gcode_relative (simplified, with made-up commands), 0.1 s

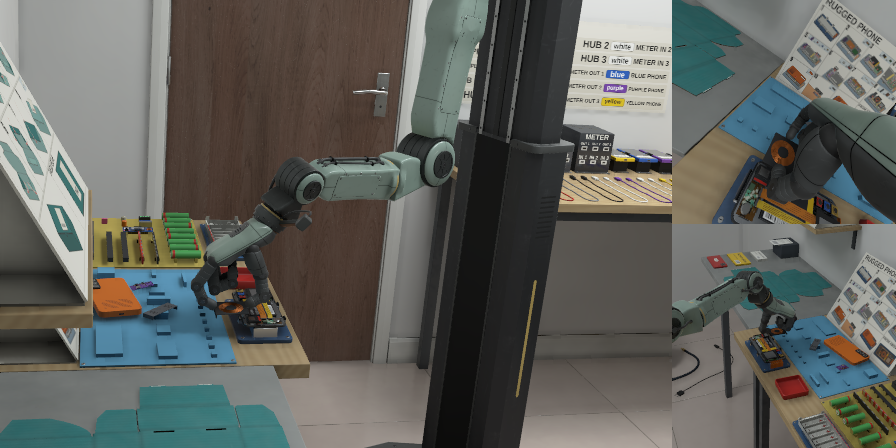R 587 83 48, 1 10 -99, 95 -31 -2, 32, tips 21 21 132, 21 91 133, 8 54 76, -13 52 68. Camera 1319 1510 705, -53 -80 -29, -85 53 9

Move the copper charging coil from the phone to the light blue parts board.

G91 G1 X21.6 Y7.4 Z-0.5 A0.0 B0.2 C0.0 S16.7
